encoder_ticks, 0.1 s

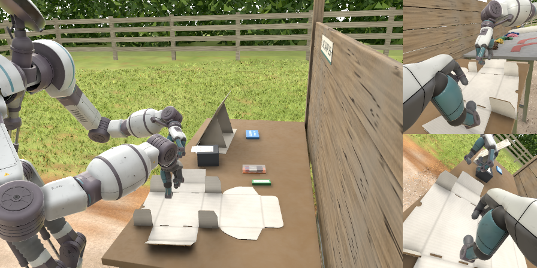R joints 66 43 -62 107 75 -62 -31, 618 -60 111, 6 -3 -100, 14 99 -2, 28, tips 24 25 134, 25 92 135, 9 54 93. L joints 22 36 -5 110 87 -69 -28, 568 192 128, -9 -50 -86, -64 69 -33, 28, tips 24 -25 133, 25 -92 135, 9 -55 93. Torso joints 518. Base. Camera 864 -1166 758, -11 93 -34, 99 11 -3
2797,2539,1338,3265,2907,1347,1693,28,24,25,134,25,92,135,9,54,93,2303,2460,1991,3294,3037,1261,1728,28,24,-25,133,25,-92,135,9,-55,93,518,0,0,2048

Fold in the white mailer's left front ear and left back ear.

2796,2507,1329,3256,2864,1352,1727,28,25,25,134,25,92,136,9,54,93,2301,2459,1992,3294,3039,1261,1728,29,24,-24,133,24,-92,135,8,-55,93,518,0,0,2048
